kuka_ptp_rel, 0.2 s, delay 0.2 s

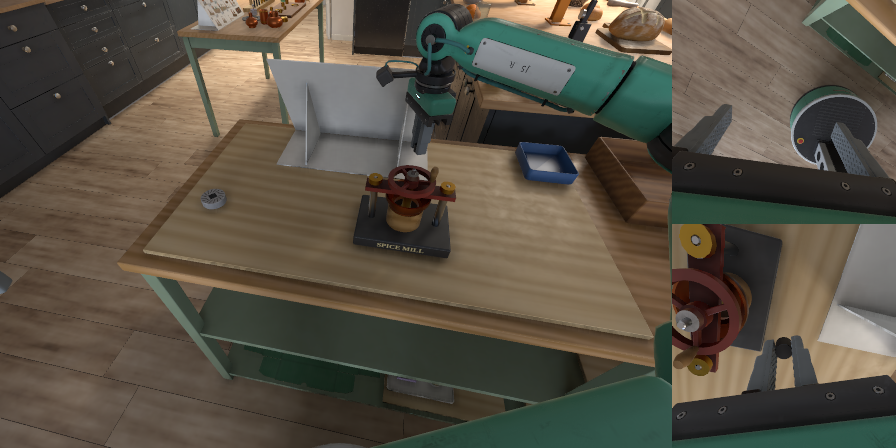R joints 100 47 -91 86 -84 96 -50, 654 -307 172, 0 0 -100, 100 0 0, 17. L joints 98 81 -80 121 100 -104 42, 436 419 191, 0 0 -100, 0 -100 0, 110. Torso joints 534. Base. Camera 133 -16 526, 68 -15 -72, -21 -98 0

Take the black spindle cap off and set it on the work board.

R: PTP_REL {A1 -3.64, A2 -0.29, A3 -0.82, A4 -0.75, A5 -2.01, A6 -3.46, A7 -7.12}
R: GRIP(0.0)
